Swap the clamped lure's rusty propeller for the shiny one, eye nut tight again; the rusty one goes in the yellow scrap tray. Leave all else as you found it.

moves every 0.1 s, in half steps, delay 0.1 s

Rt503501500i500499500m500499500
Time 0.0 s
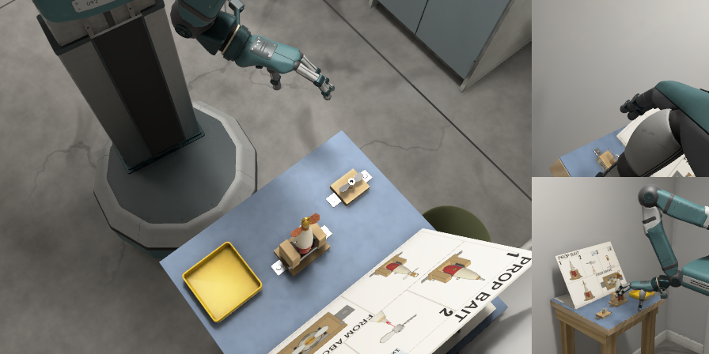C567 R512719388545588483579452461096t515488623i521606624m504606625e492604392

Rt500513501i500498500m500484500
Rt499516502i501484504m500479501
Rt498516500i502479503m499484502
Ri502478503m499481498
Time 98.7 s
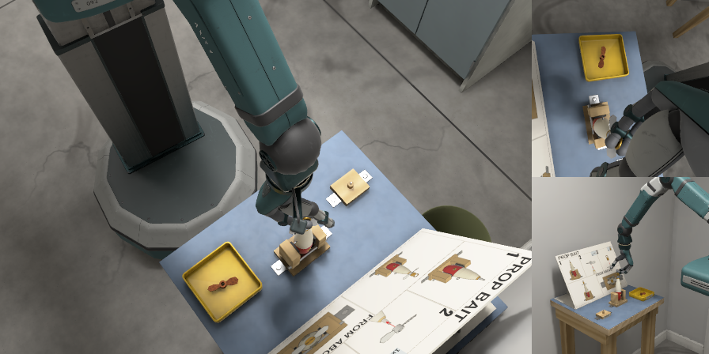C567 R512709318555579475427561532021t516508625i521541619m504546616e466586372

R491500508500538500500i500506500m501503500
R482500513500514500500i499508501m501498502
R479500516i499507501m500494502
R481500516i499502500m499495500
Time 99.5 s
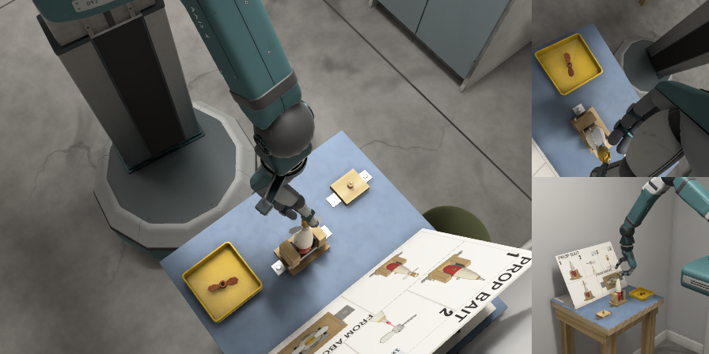C567 R507709321548580463437561548022t516508625i520545618m505545616e464583374

R500500500
hold
R500500498500496502500
R497500492500474502500
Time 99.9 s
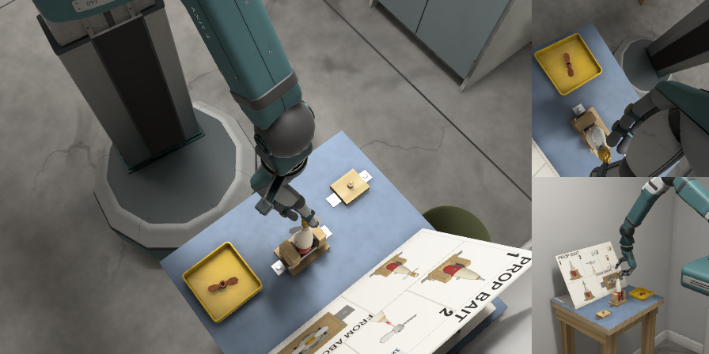C567 R507709321548580463437561549022t516508625i521544618m504545616e464583374

R494500487500450500500
R494500481500426500500
R496500476500410500500
R500500476500404500500
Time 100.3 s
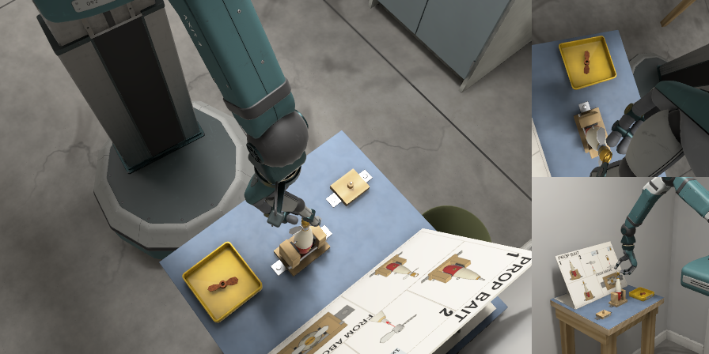C567 R507709319559580487422560518022t516508625i521544618m504545616e462585371

R504500475500400500500
R508500476500398500500
R514498477500396498500
R519500480500394498500
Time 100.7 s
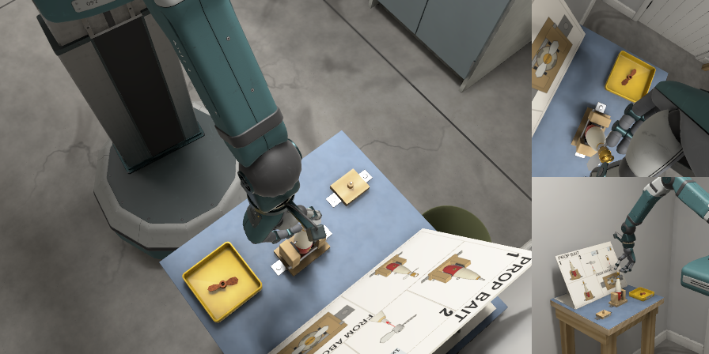C567 R508709316552580531431560460022t516508625i521544618m504545616e462590366

R522500486500394500500
R526500489500392500500
R528500495498388498500
R529500501498386498500
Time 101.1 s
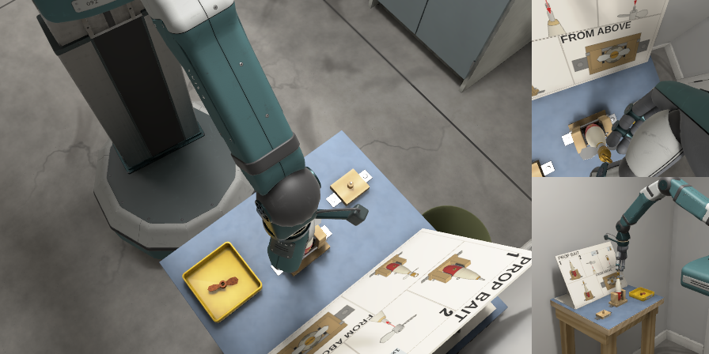C567 R512709314514580559481560423022t516508625i521544618m504545616e465597363

R528500507500384500500
R527500513500384500500
R523500516500384500500
R518500523500384500500
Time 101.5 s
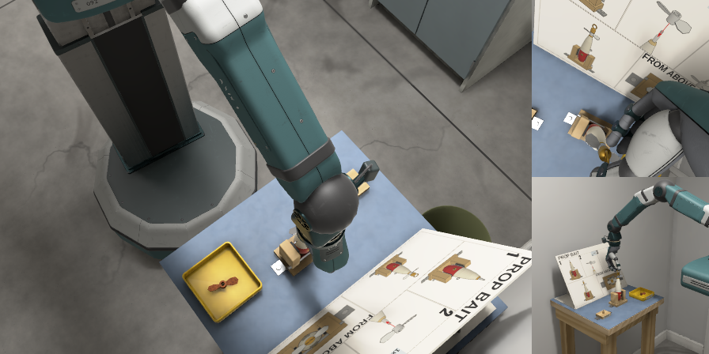C567 R516709315464580548548560436022t516508625i521544618m504545616e471602364

R513500526500382500500
R507498529500382500500
R501498530500384500500
R493500530500384500500
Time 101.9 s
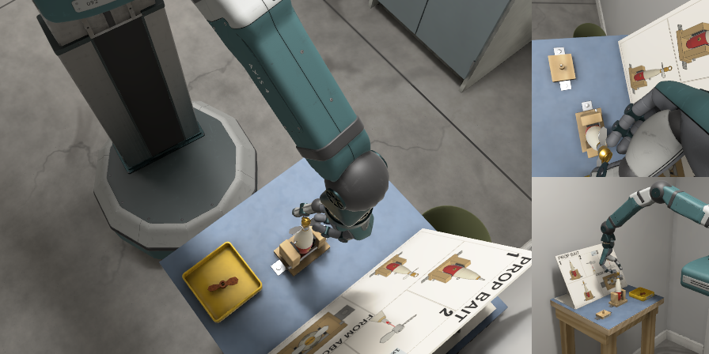C567 R517709319440580503580560496022t516508625i521544618m504545616e474600369

R489500526500386500500
R484500521500388500500
R479500518500390502500
R476500515500392502500
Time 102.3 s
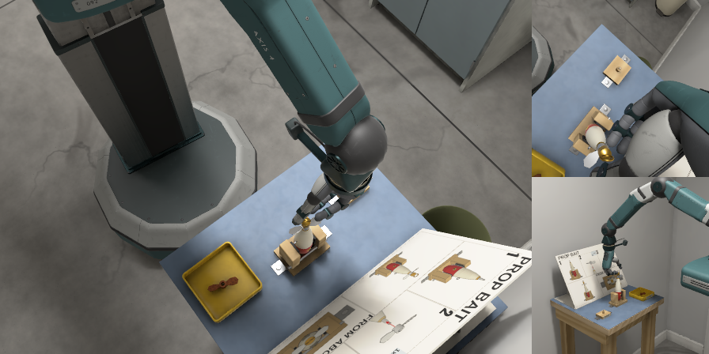C567 R515709323459580456556560557022t516508625i521544618m504545616e473592374

R473498509500394500500
R472498503500396500500
R473500499500398502500
R474500493500400502500
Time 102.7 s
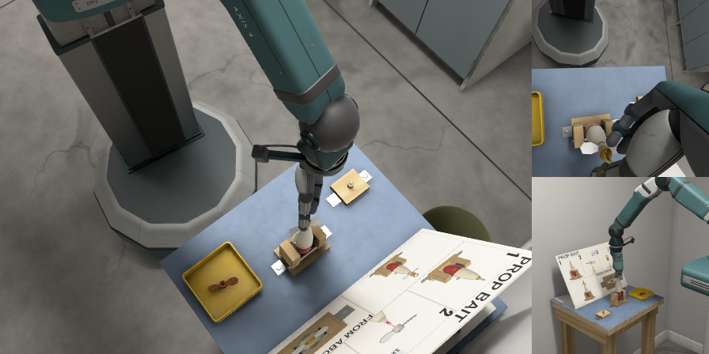C567 R511709324502580439498561580022t516508625i521544618m504545616e469586376

R473500487500408500500
R482500489500444500500
R493500497500480500500
hold
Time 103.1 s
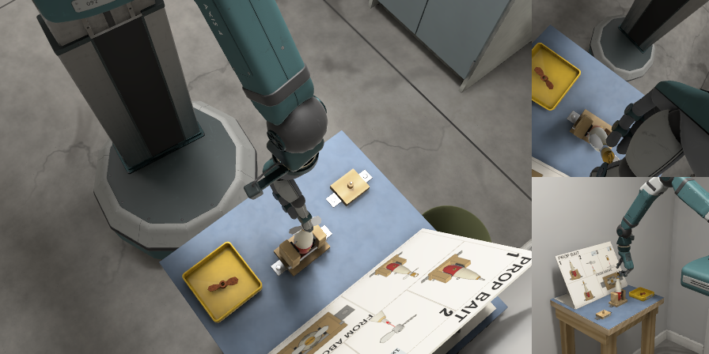C567 R508709322532580449458560568022t516508625i521544618m504545616e466584375

hold
R503500493
R506500489
R510500486
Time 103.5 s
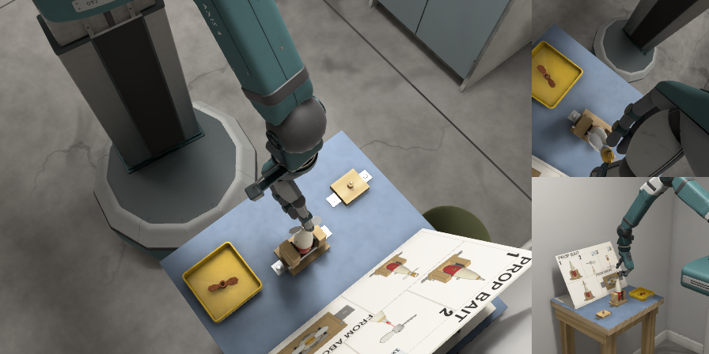C567 R508709321532580449458561567022t516508625i521544618m504545616e466585374

R510500486
R512500488
R514498489500504500500i500499500
R511500494500524500500
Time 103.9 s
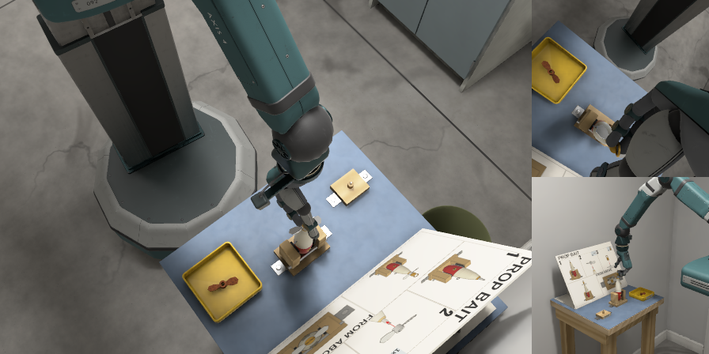C567 R510709319532580449458560568022t516508625i521544618m504545616e467587373

R511500496500548500500i499499499m501498500
R512502498500572500500m501496500
R511502496500590500500m500494499
R511502494500600498500i501501500m499493498
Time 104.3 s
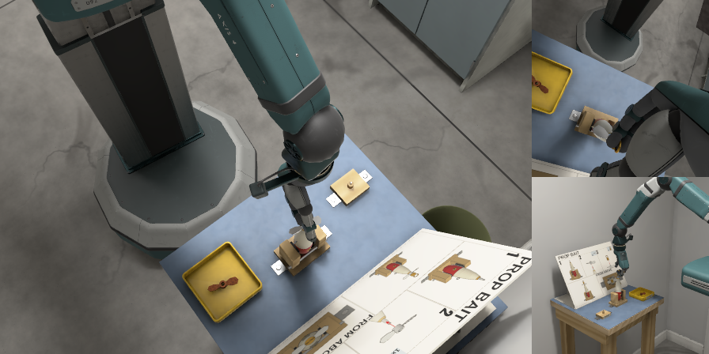C567 R511709319509580441488560579022t516508625i520543617m506546617e470589374

R511502492498604498500i501502501m499493497
R508502490500604500500i502504502m498492496
R506502487500606500500i502504503m499491495
R506502487500606498500i501503503m500492495
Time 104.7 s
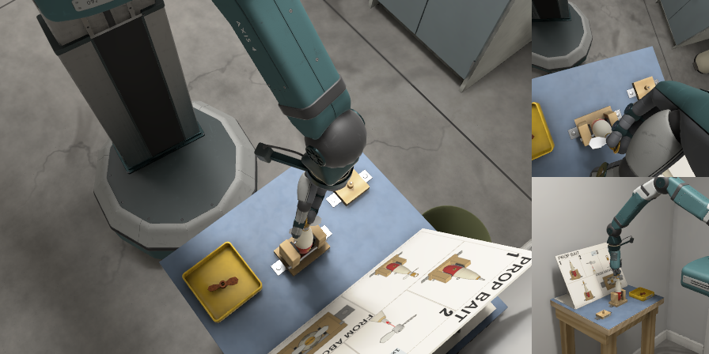C567 R512709320465580451546560565022t516508625i521544618m505544617e472593372

R501502484498608498500i499499500m500493494
R497502484500610500500
R496500487500610500500i498496497m501494494
R494500487500610498500i499495496m501495495
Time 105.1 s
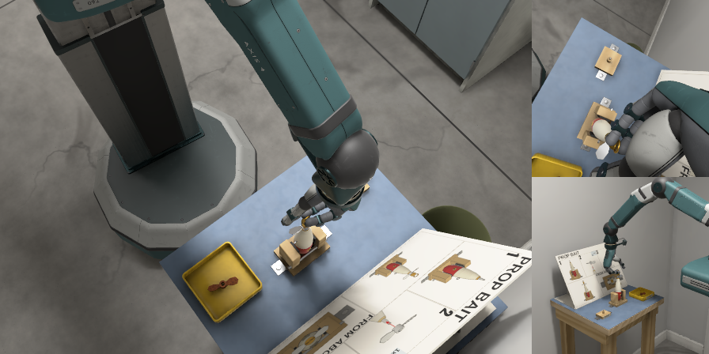C567 R513709320440580491579561512022t516508625i521545619m505544615e472597369

R492500489498610498500i499495496m501495497
R494498491500610498500m500500502
R496500491500610500500i500498499m499506507
R494500491500610500500i501500501m499510509
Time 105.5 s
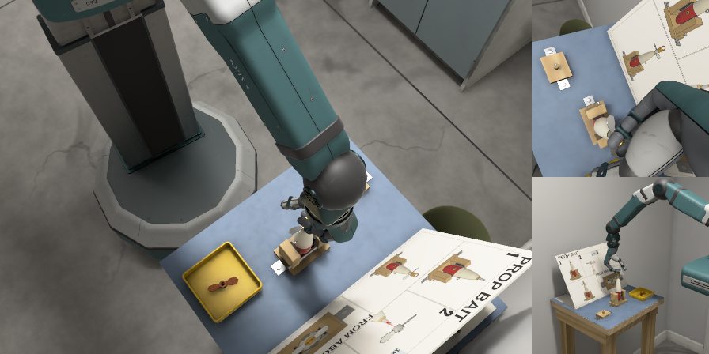C567 R512709319453580537562560450017t516508625i519540615m505540613e469598366

R493500493500610500500i500505504m499513509
R491500496500608500500i501509507m501503501
R493502497500606500500i503512507m501500497
R493504497500606500500i504513506m501498495
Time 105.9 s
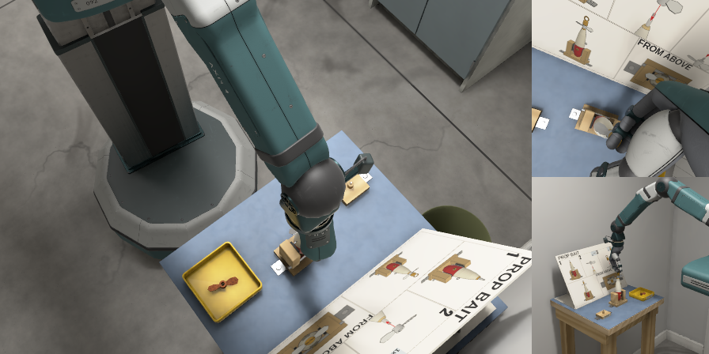C567 R512708319495580560506560420023t516508625i520543619m505547619e466595365

R491502498500606500500i504508502m500496494
R490502502500604500500i501505500m500495494
R492504503500602500500i499501498m499494496
R495504505500600500500i498496496m500495500
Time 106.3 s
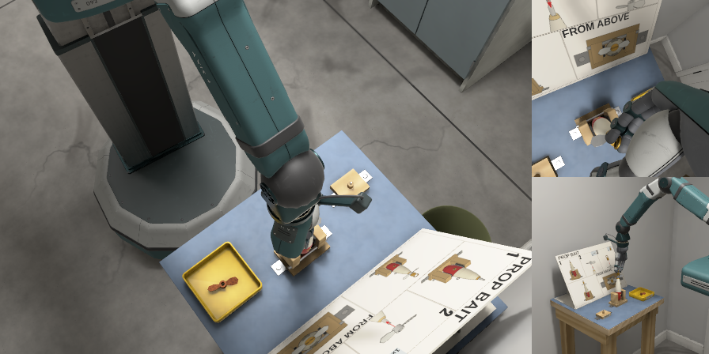C567 R512709318539580545448560439023t516508625i522548619m505543612e464590367

R495502507500600500500i498492495m500497503
R497500507500600500500i499489496m500500504
R499498506502598500500i499491498m499506507
R501500508502596500500i500492498m498510507
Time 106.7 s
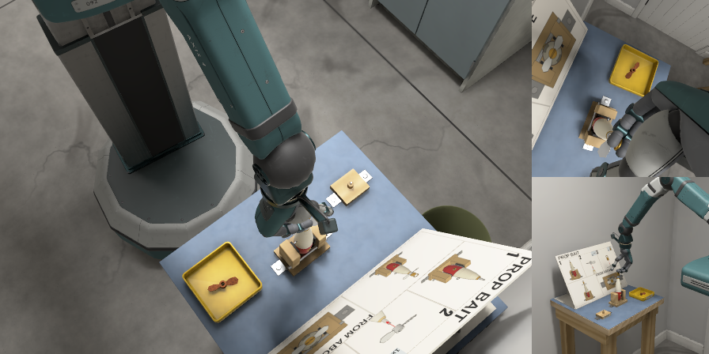C567 R512709318560580506421560491017t516508625i520539615m505540615e464587370

R501502506502594500500i500499502m497512505
R501502506502584500500i501508506m498510501
R499502506502566500500i502515507m500508499
R492504510502538502500i501511504m501504497
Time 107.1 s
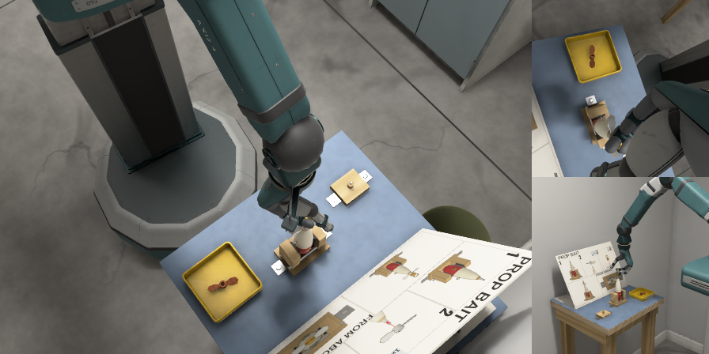C567 R512709318552579468432561541021t516508625i520538617m503549618e466586373

R484504513i503509502m502498497
R481502516500502500500i503508501m501491497
R481500516i501505499m500493500
R488500510i499497498
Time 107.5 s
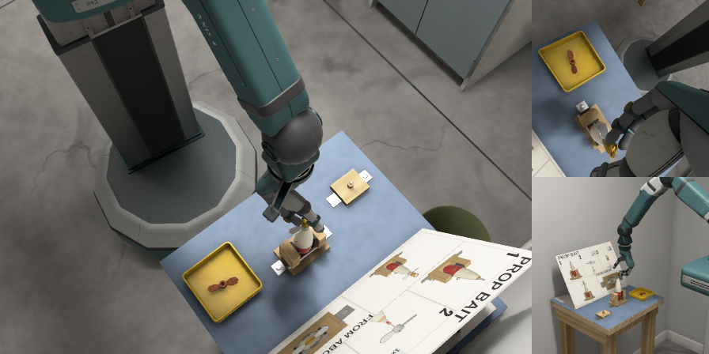C567 R508709321548580463437560549025t516508625i523551620m505545614e465584374

Ri498493498m500500502
Ri498493499
hold
R500498500500496500500
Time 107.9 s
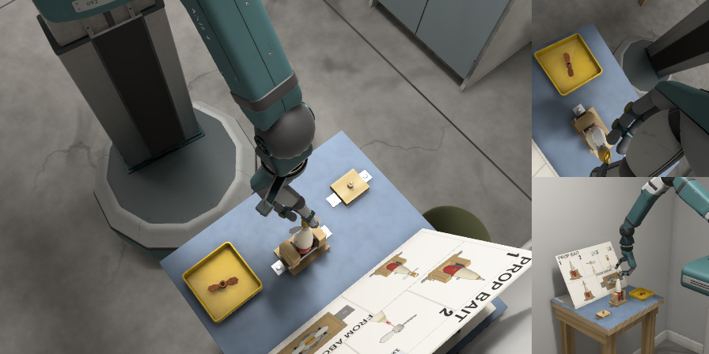C567 R507709321548580463437560549022t516508625i521545618m505544616e464584374

R497498494500476500500
R494500487500450500500
R494500481500426500500
R496500476500410500500
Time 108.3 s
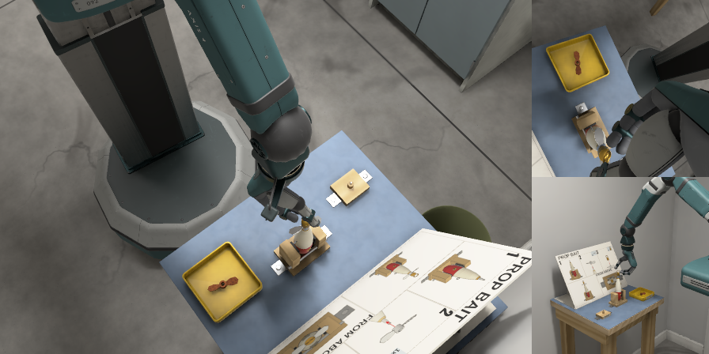C567 R507709320556580477426560531021t516508625i520543618m505544616e463584372

R500500476500404500500
R504500475500400500500
R508500476500398500500
R514500477500396500500
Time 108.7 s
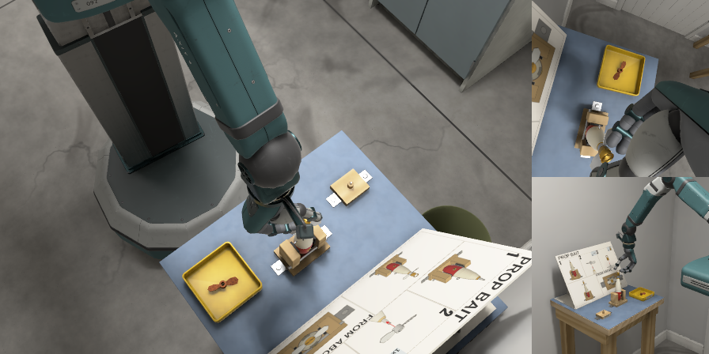C567 R507709316557580520424560474021t516508625i520543618m505544616e461588367

R519500480500394500500
R522500486500392498500
R525500489498392498500
R528500495500390498500
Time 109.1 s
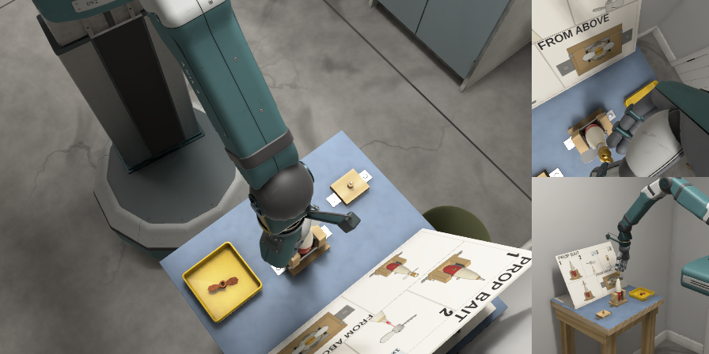C567 R510709314525580555466560428021t516508625i520543618m505544616e464595364

R529500501500388500500
R529500505500384500500
R527500513500382500500
R524500518500384500500
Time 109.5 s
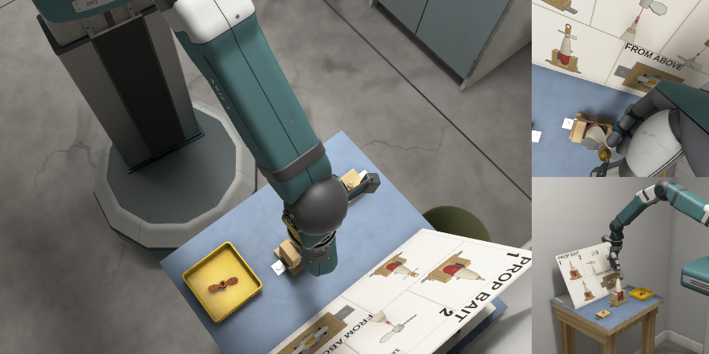C567 R515709314475580555533560427021t516508625i520543618m505544616e469602363

R518500523500384500500
R513500526500382498500
R507500529500382500500
R501498530500384500500
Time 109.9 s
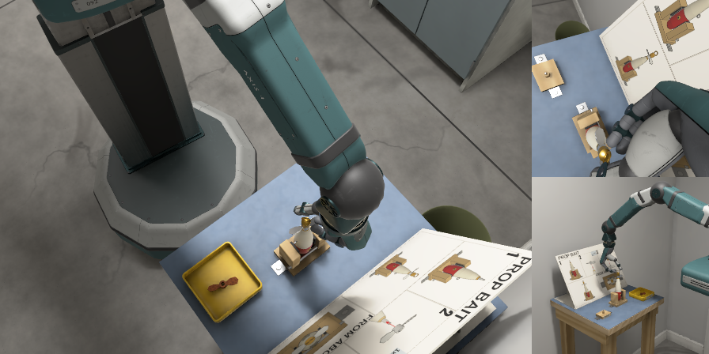C567 R517709318442580516577560479021t516508625i520543618m505544616e474601368

R493500530500384500500
R489500526500386500500
R482500522500388500500
R479500518500390500500
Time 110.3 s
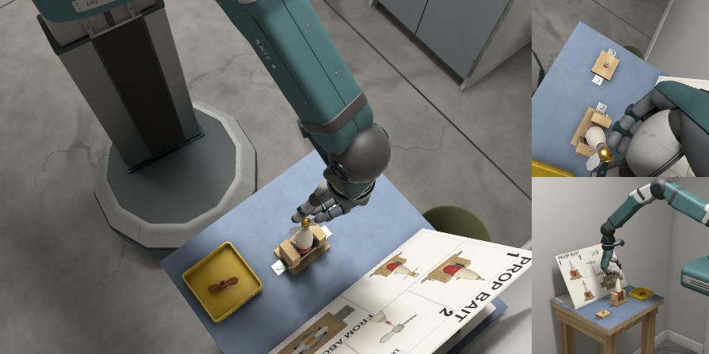C567 R516709322450580466566560545021t516508625i520543618m505544616e474594373

R476498515500392502500
R474498511500394502500
R472500503500396502500
R473500497500398500500
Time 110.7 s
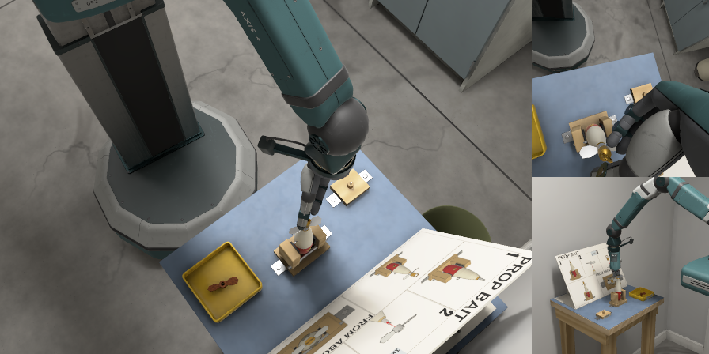C567 R512709324490580440513560579021t516508625i520543618m505544616e471587376

R474500491500400500500
R473500487500408502500
R482500491500444502500
R493500497500480500500
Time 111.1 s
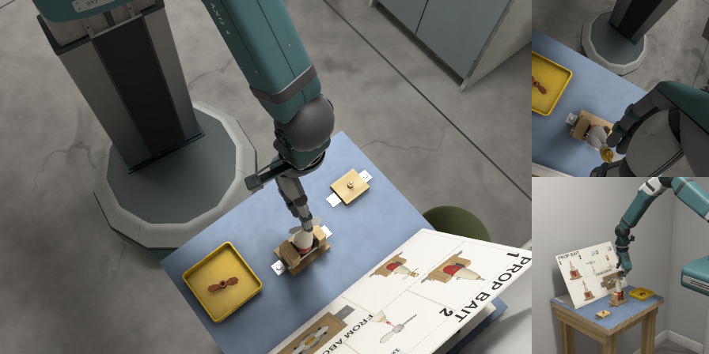C567 R508709322530580448460560569021t516508625i520543618m505544616e466584375

hold
hold
R503498493
R506500489
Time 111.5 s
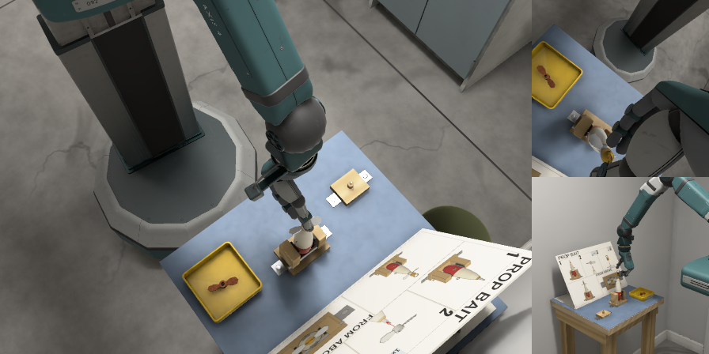C567 R508709322532580449457560567021t516508625i520543618m505544616e466584375

R510500486
R510500486
R512500488
R514500489500504500500
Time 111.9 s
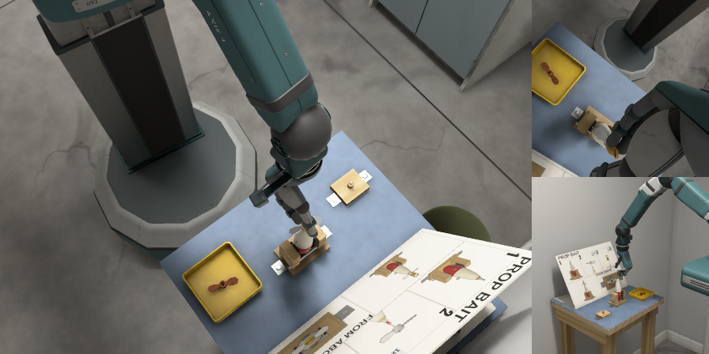C567 R510709319532580449458560568021t516508625i520543618m505544616e467586373

R513500494500524500500m499500499
R513500496500546500500m499499499
R512502498500572500500i500499499m500497499
R512502498500592500500m501496499
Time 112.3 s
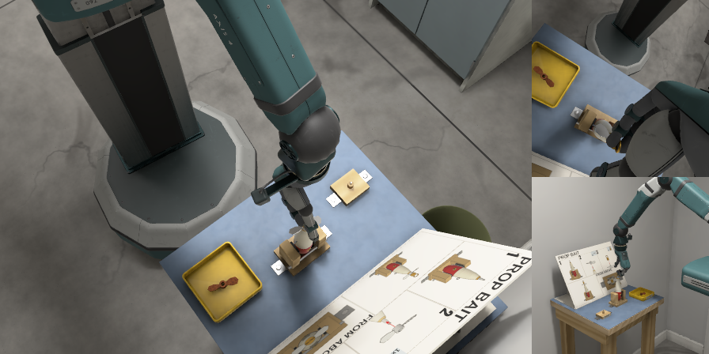C567 R511709319518580443475560576022t516508625i520543618m504546615e469588374

R511502496498600498500m501495500
R511502494498602498500m500494500
R509502492500604500500i500501501m499492499
R506502489500606500500i500502502
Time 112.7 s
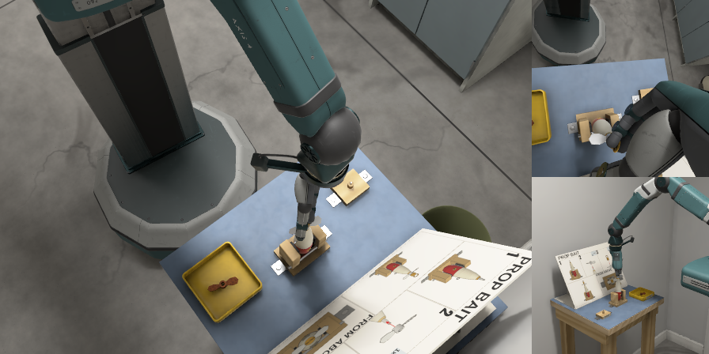C567 R512709320475580445532560573021t516508625i520542617m506545617e472592373

R504502487500608500500i501503502m499493496
R499502484500608498500m500494495
R497504484500610498500m500496494
R495502485500610498500m500497494
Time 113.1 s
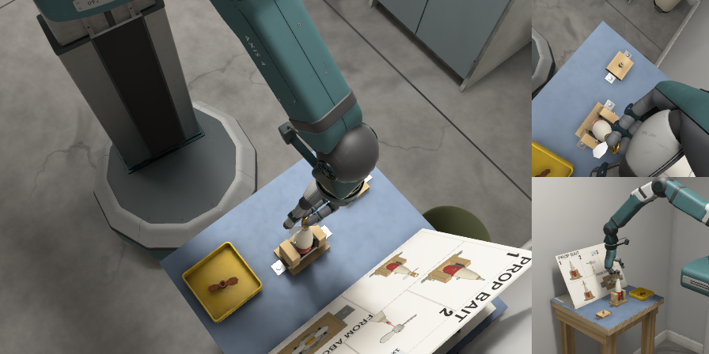C567 R512709320443580479575560528020t516508625i521545619m505541615e472596369

R499500492500610500500i499498499m500503497
R501500494500610500500i499496498m499507502
R501502492500610500500i499495496m498510507
R496502491500608500500i499495496m498510508
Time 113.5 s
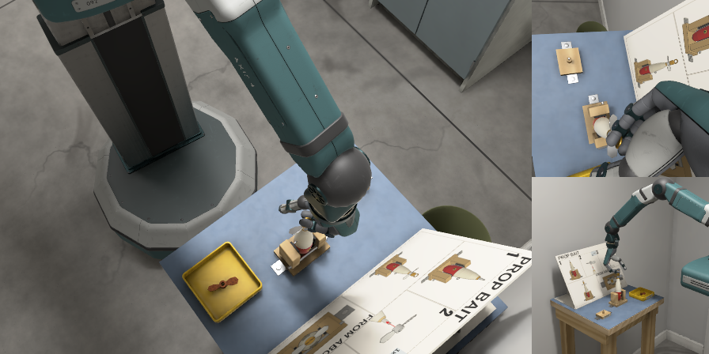C567 R512709319446580528571561464021t516508625i520543618m505544612e470598366

R495500493498608498500m499504506
R493500495498608498500i500499500m501499503
R493502495500608500500i500503503m501494501
R491502498500608500500i500507506m501492499
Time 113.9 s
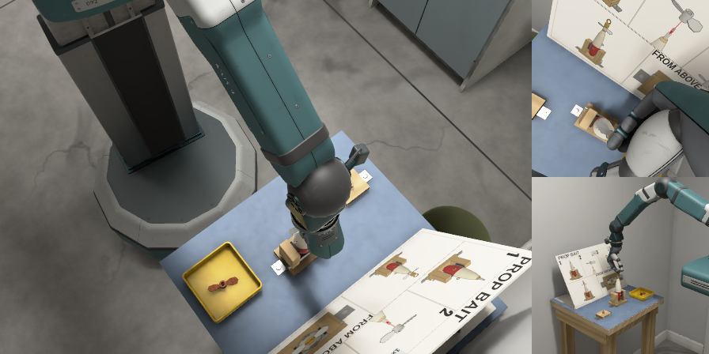C567 R512709319478580555530560426021t516508625i520539615m504548618e468596365

R492502499500606500500i502511507m500492497
R490500502500604500500i503512506m500494495
R492500501500604500500i503509503m500500496
R494502503500602500500i503507501m500507499
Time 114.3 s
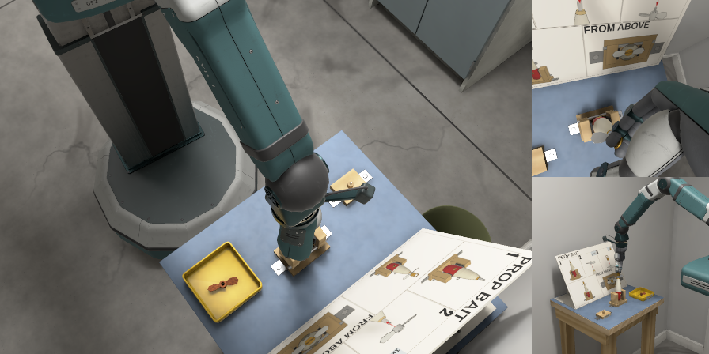C567 R513709319530580552461560430020t516508625i521546620m505539615e464591367

R495504505500600500500i501503499m500510501
R495502505502600500500i499498497m499511503
R497502505502600500500i498493496m497512506
R497502507502598500500i498489496m497508507
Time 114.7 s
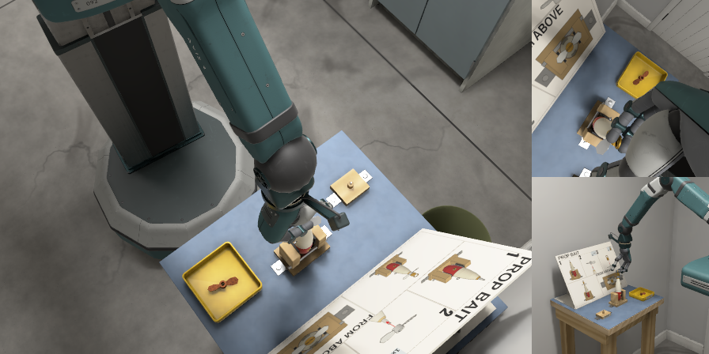C567 R512709318558580517424560476025t516508625i522547618m504549615e464588370

R499500508500598500500m499499504
R501502508502594500500i500491498m502491500
R503504506502582500500i500498501m502490499
R503504506500566500500i500506505m500489497
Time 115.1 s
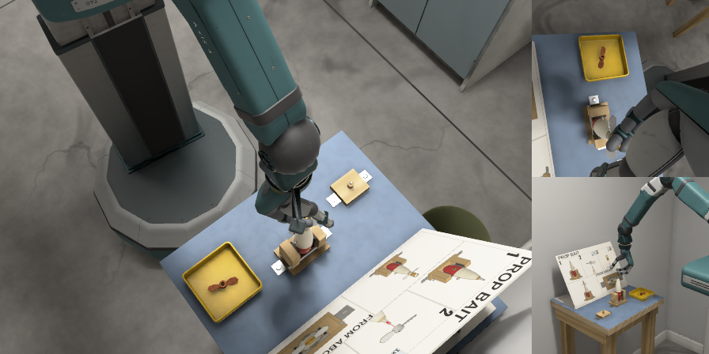C567 R512709318555580476427560532018t516508625i520535615m505546618e466586372

R493500507500538500500i500514507m499490495
R484500513i501511504m500495494
R481500516500502500500i502509502m500504498
R481500516i504509501m500510501
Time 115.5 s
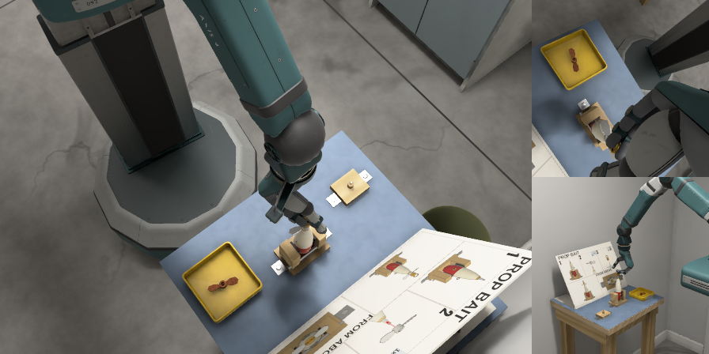C567 R510709320548579463437561548018t516508625i520545619m505536612e465584373

Ri501502499m499508503
Ri499496498m500503503
R500500500i498493498
hold
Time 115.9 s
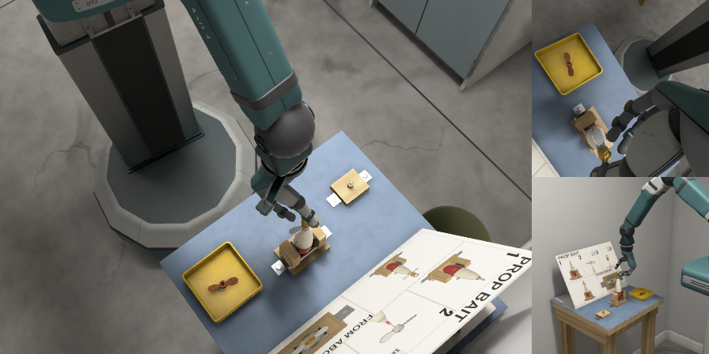C567 R508709321548580463437561548023t516508625i521547618m505545616e464584374

R498500498500496500500
R497500492500476500500
R494500487500450500500
R495500483500426500500
